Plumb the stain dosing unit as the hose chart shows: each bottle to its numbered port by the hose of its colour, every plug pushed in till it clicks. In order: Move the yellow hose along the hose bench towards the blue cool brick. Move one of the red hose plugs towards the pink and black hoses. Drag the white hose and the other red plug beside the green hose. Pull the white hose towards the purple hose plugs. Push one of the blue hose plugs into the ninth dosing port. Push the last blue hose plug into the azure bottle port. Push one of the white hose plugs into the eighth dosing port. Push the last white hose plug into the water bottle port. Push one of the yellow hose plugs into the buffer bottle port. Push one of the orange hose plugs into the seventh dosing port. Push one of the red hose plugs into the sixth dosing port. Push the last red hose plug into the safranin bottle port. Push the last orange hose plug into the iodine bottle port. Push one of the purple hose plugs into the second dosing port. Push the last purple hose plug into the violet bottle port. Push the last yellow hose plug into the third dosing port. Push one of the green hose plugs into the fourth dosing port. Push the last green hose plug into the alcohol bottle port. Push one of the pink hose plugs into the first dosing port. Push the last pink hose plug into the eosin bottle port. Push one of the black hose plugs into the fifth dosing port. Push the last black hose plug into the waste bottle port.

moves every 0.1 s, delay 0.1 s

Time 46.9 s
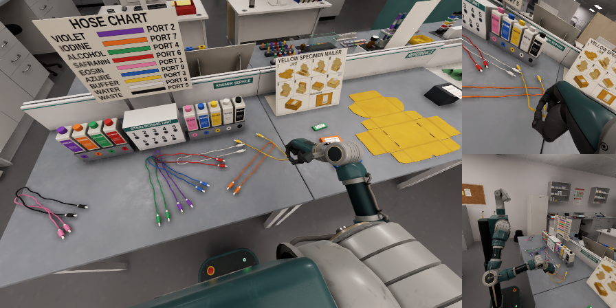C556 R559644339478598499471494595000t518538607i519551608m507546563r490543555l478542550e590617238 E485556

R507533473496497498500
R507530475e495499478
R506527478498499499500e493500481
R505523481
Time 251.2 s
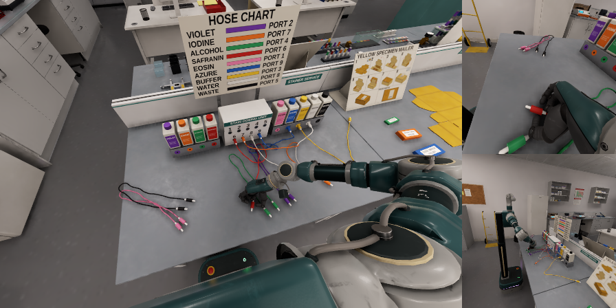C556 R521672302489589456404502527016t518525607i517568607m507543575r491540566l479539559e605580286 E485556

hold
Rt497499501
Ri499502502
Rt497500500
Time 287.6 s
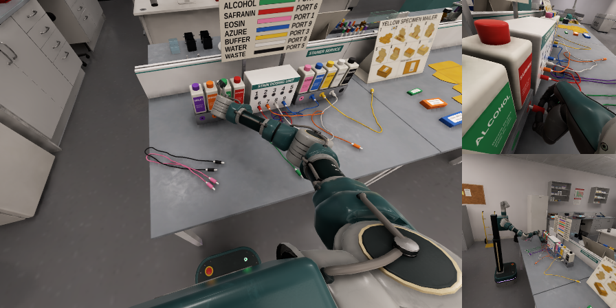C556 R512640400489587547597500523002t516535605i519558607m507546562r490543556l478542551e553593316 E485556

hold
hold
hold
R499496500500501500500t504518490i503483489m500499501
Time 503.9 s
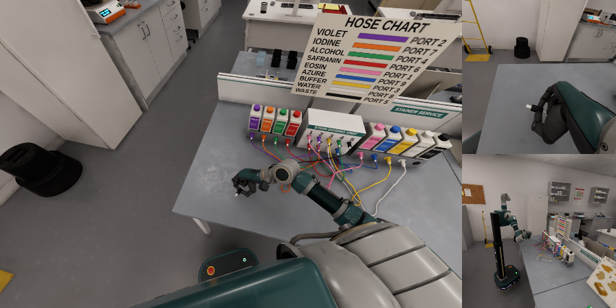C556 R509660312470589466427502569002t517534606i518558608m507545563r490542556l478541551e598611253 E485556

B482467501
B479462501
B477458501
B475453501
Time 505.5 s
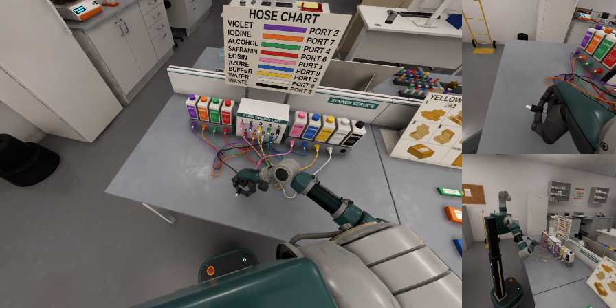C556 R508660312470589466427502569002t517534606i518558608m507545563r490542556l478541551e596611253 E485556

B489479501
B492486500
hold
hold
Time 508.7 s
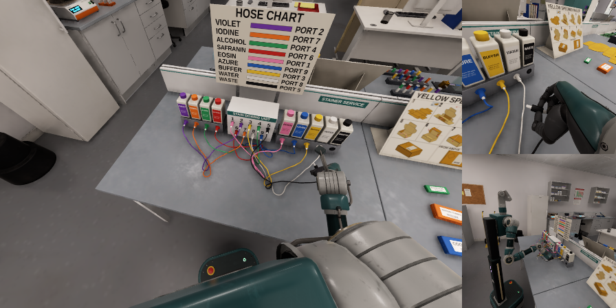C556 R592653333488588546597501525001t517535606i519557608m507545562r490543556l478542551e565628221 E485556

R547509524500532499500e487513558
R546513530500528499500e493507561
R541517532500523499500e498501560
R528520529500515499500e501497547
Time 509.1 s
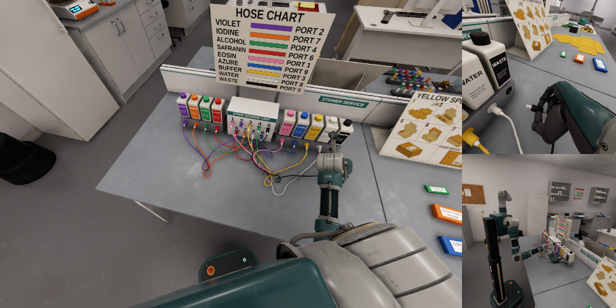C556 R612658343508588547599500483001t517535606i519557608m507545562r490543556l478542551e561632242 E485556

R514519523
R504512513500502500500
hold
R499500500t502513493i502488493r500501499l500500499
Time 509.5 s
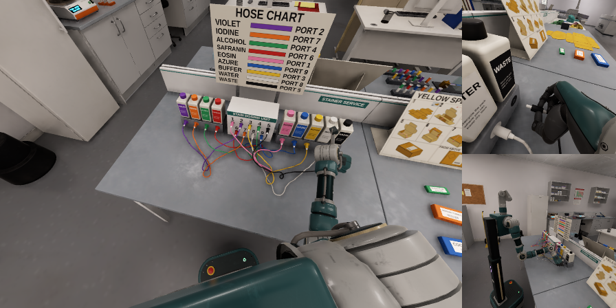C556 R618664351512588546596500474001t517535606i519557608m507545562r490543556l478542551e561632255 E485556

Rt502508496i501492496l500501499
Ri501493496
hold
hold
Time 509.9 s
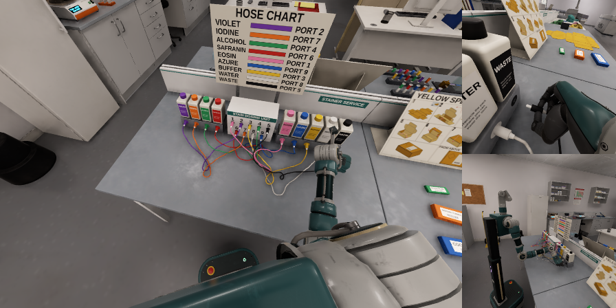C556 R618664351512588546596500474002t518534606i518557608m507545562r490544555l478542550e561631256 E485556

hold
hold
R501499504
R503499509500499499500
R504499512
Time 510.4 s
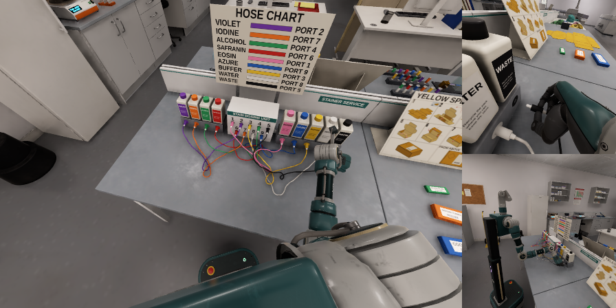C556 R619664353512588546597500474002t518534606i518557608m507545562r490544555l478542550e561631257 E485556

R504500511
R503499509
R502499507
R501499505
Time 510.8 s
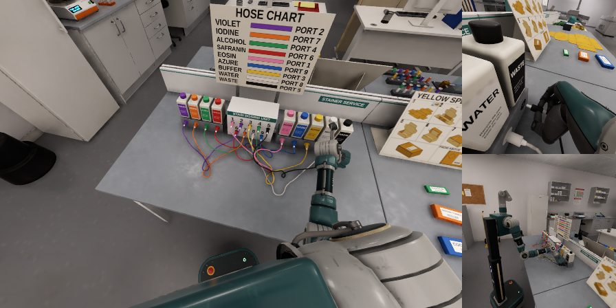C556 R620664357513588546597499474002t518534606i518557608m507545562r490544555l478542550e562630261 E485556

R501499505
R501499504
R501499504
hold
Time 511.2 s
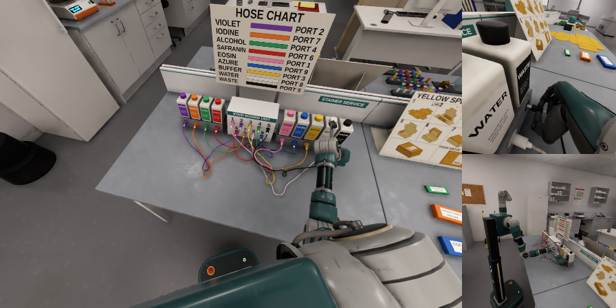C556 R621665359513588546597499474002t518534606i518557608m507545562r490544555l478542550e562629264 E485556

Rt501510495i502491495
Rt501511494i502489494
Rt501513493i502488493
Rt502514493i503486492
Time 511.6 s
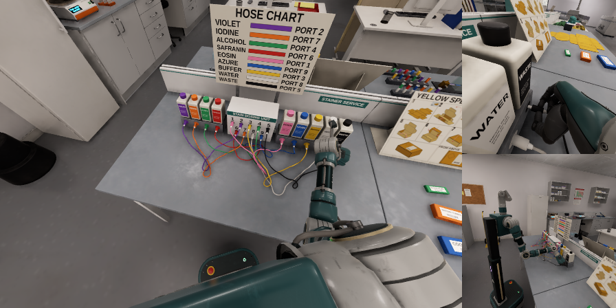C556 R621665360513588546597499474001t517535606i518557608m507545562r490544555l478542550e563629265 E485556

Rt502516492i503485491
Rt503517491i504484490
hold
Rt503519489i504481488l500499501
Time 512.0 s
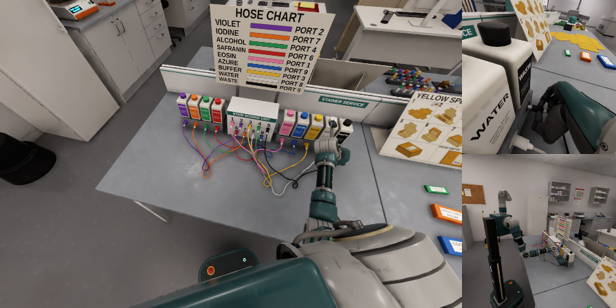C556 R621665360513588546597499474001t517535606i518557608m507545562r490544555l478542550e563629265 E485556

R499498502501502500500t505525483i506476482r500499501
R499497504501505500500t505526482i506475481
R499497507500508500500t505527481i506475480
R499497509500508500500
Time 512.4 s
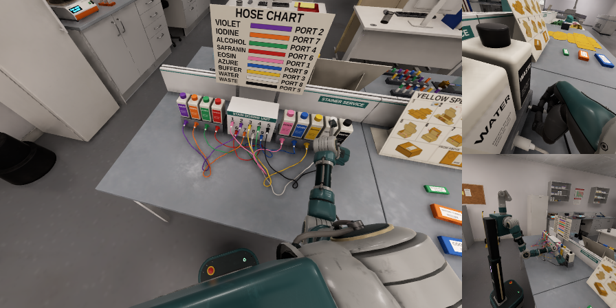C556 R621664360515588546595500470001t517535606i518557608m507545562r490543556l478541551e562629266 E485556

R499497509500507500500
R500496510501506499500
R500497511501505499500
R500497511501503500500
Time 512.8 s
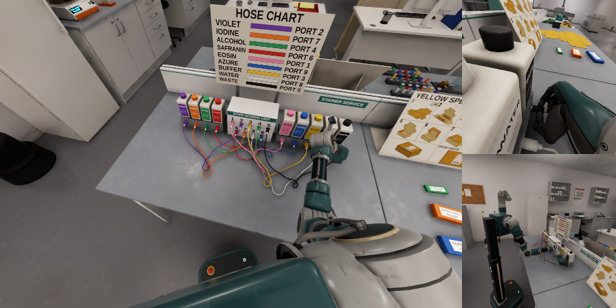C556 R621664362519588544592499460000t514536606i518558608m507545562r490543556l478541551e560628272 E485556

R501498510
hold
R501497507
R502497506
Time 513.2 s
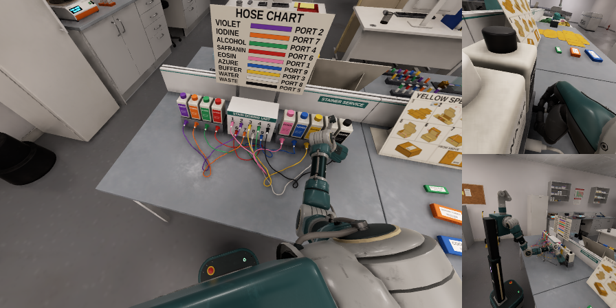C556 R622664363520588543591500459000t514536606i518558608m507545562r490543556l478541551e559627275 E485556

R503497506
R502496504501500499500
R501497502503499498500
R500497501505498498500
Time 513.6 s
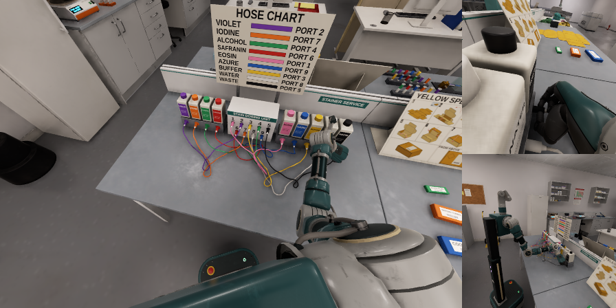C556 R622664363520588544591500459000t514536606i518558608m507545562r490543556l478541551e560627274 E485556

R500497501
R500497501t508527480i507473479r500501499
R500497501501500500500
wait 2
Rt507525483i506476482m500500501r500499501
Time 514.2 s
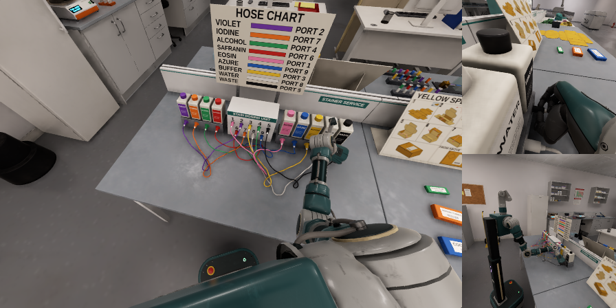C556 R622664362520585548592500460000t514536606i518558608m507545562r490543556l478541551e559629271 E485556

R500498500t505513492i503487491m500499505r500498503l501499503
Rt504498499i500502498m500498508r500499505l501497505
Rt503492501i499508499m500500506r500498506l501499504
R499498500t504491502i499509500m500500504r500499504l500499503
R499498498t502492501i499508501m500500502
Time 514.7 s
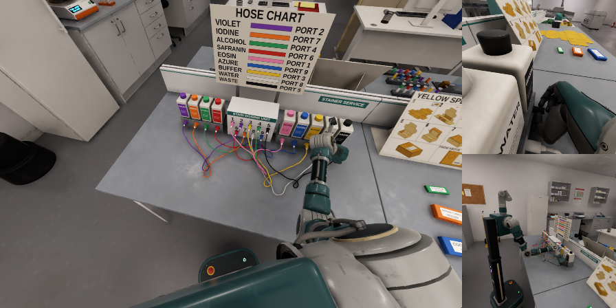C556 R622664363520585548592500460007t517531606i518562607m507544570r490541562l478539556e559629270 E485556

R498491496t501498500i500502501m500500504r500500502l500500502
R498482493t499501499
R496473489i500499500r500500502l501500502e504502493
R496468486r500500502e505502491
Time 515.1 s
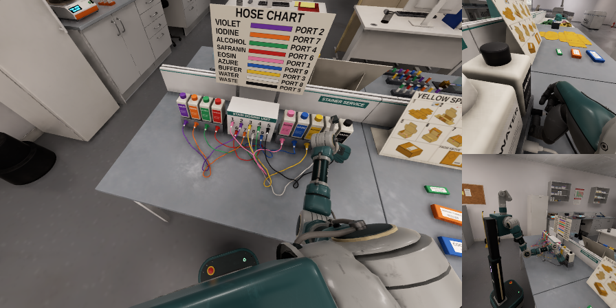C556 R621659361520585548592501460013t518527607i518567608m507544574r490541564l478539558e559629269 E485556

R496466485e504501492
R496471485l500500501e502501494
R497482490
hold
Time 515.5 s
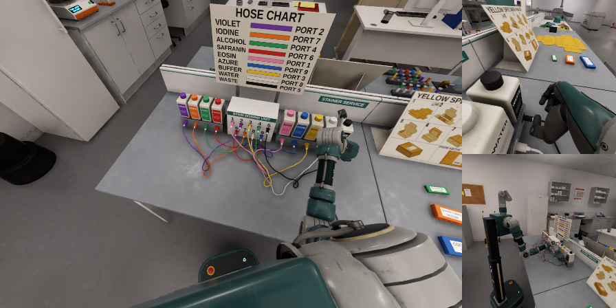C556 R620647356520585548592501461012t517528606i517566608m507544574r490541566l479539559e560630266 E485556

hold
hold
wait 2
R499498499
hold
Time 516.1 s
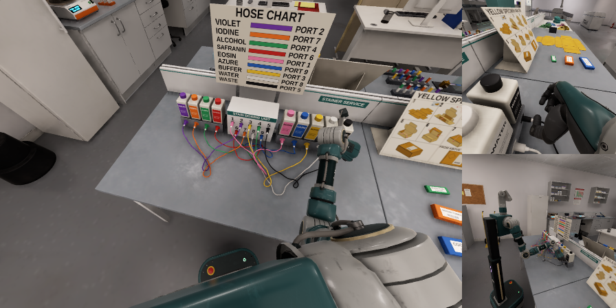C556 R620647355520585548592501460012t517528606i517566608m507544574r490541566l479539560e560630266 E485556

hold
hold
B500503500
B499513500
B497526500
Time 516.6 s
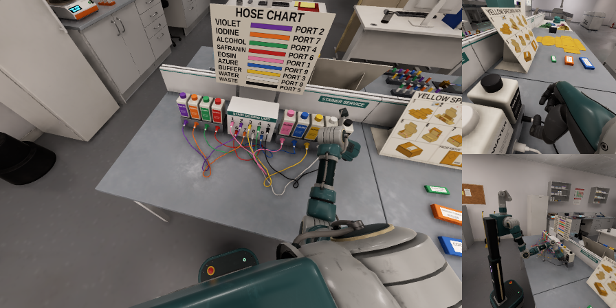C556 R620646355520585548592501460012t517528606i517566608m507544574r490541566l479539560e560630266 E485556

B494541501
B493552501
B492561501
B492565500
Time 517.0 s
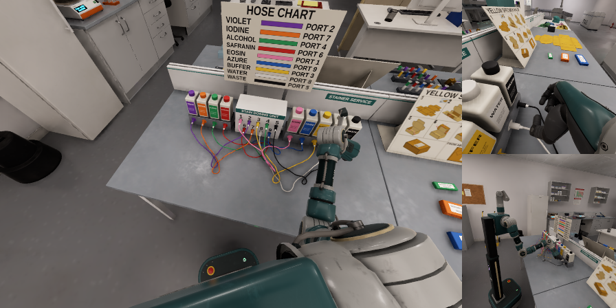C556 R618646355520585548592501461012t517528606i517566608m507544574r490541566l479539560e559630265 E485556

B491566501
B491563501
B492557501
B494549500
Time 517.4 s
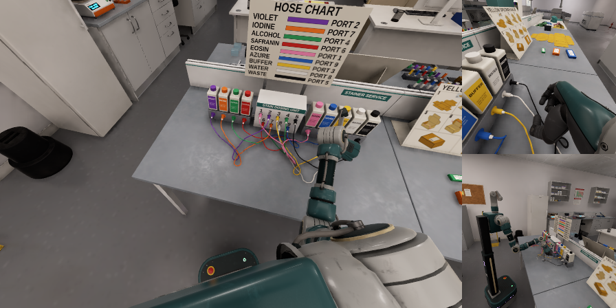C556 R620646355520585548592500461012t517528606i517566608m507544574r490541566l479539560e561630266 E485556

B496538500
B497525500
hold
hold
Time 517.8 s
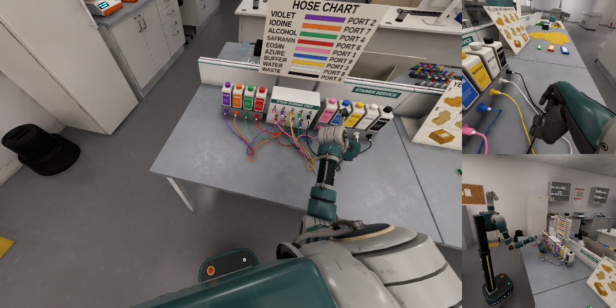C556 R621646356520585548592500460012t517528606i517566608m507544574r490541566l479539560e562630266 E485556

hold
hold
hold
hold
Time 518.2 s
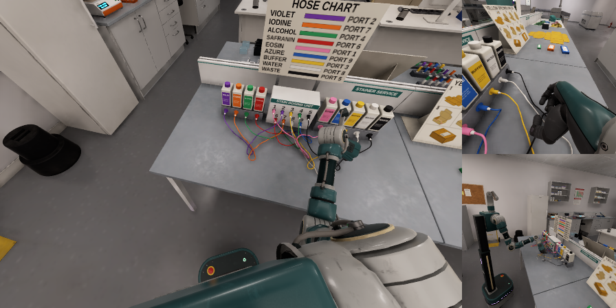C556 R620647355520585548592501460012t517528606i517566608m507544574r490541566l479539560e560630266 E485556

hold
hold
hold
hold
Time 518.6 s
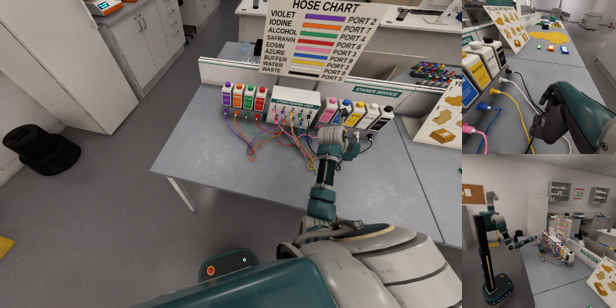C556 R620646355520585548592501460012t517528606i517566608m507544574r490541566l479539560e560630266 E485556

hold
R482496513499500500500
R464492528497501501500
R450490539496501501500
R450490539496502501500
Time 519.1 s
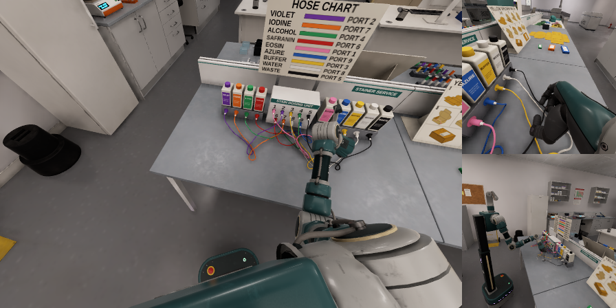C556 R613645361520586547592500460012t517528606i517566608m507544574r490541566l479539560e557629272 E485556

R456491534497501501500e481486537
R466491526498501501500e487487530
R480495514
R492497505500500501500
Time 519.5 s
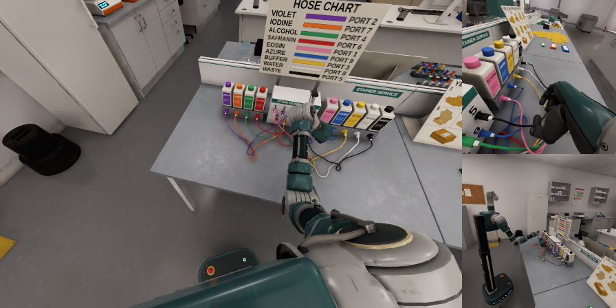C556 R596642374520589542591499458012t517528606i517566608m507544574r490541566l479539560e549624285 E485556

hold
R500499498
hold
hold
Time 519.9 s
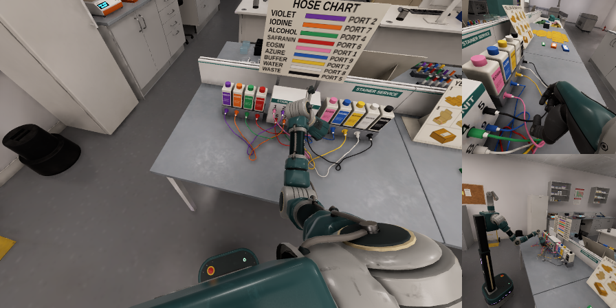C556 R594641376519589542591500458012t517528606i517566608m507544574r490541566l479539560e548623287 E485556

hold
R498492492t499494500i499505500
R496486485t499489502i499511500
R495481481500500500500t497485507i498515506
R495482481t498485513i498517515
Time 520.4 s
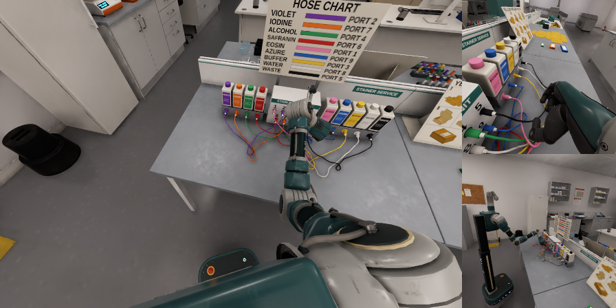C556 R593638373519589542591500458024t516520608i516574608m507544574r490541566l479539560e548624285 E485556

R495482482t499485515i499517516
R495482483t501482510i500516509
R495482482t503484504i501512502
R495482482t501487500i500511499
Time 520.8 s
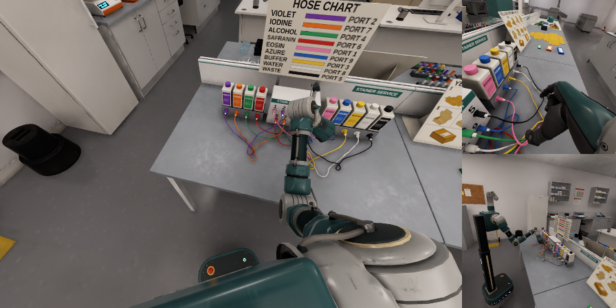C556 R591631366519589542591500458057t515499624i515597625m507544574r490541566l479539560e547626282 E485556

R495482482t499492499
R495482482
R495482482i500501500
R495482482t500499500e505500497
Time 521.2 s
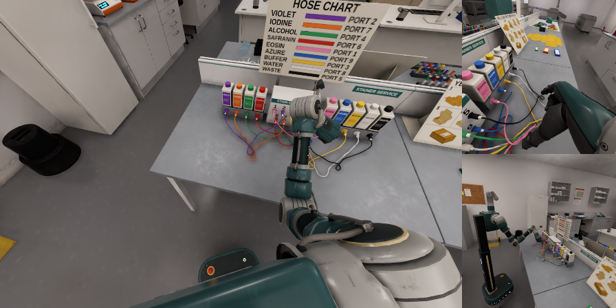C556 R590624359519589542591500458071t515488623i515606624m507544574r490541566l479539560e547627280 E485556

R495482482
R496483483
R497489489
R498495495
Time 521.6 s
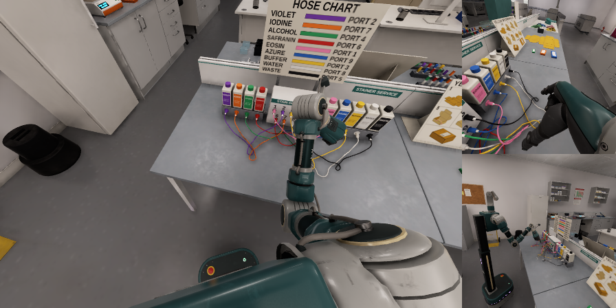C556 R588617352519589542591500458072t515488623i515606624m507544574r490541566l479539560e549627279 E485556

hold
hold
hold
hold
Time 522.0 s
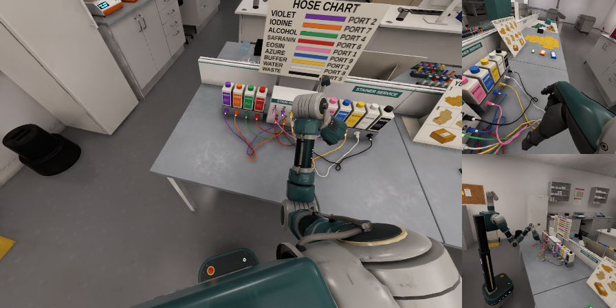C556 R588617352519589541591500458072t515488623i515606624m507544574r490541566l479539560e549627279 E485556

hold
hold
hold
hold
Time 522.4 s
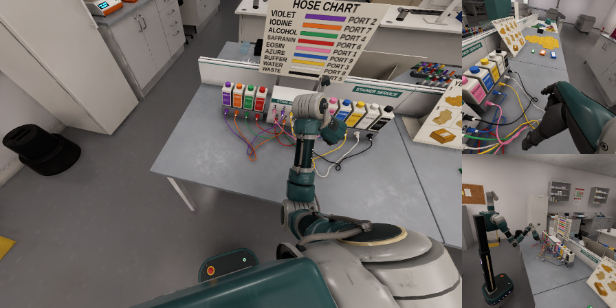C556 R588617352519589541591500458072t515488623i515606624m507544574r490541566l479539560e549627279 E485556

done
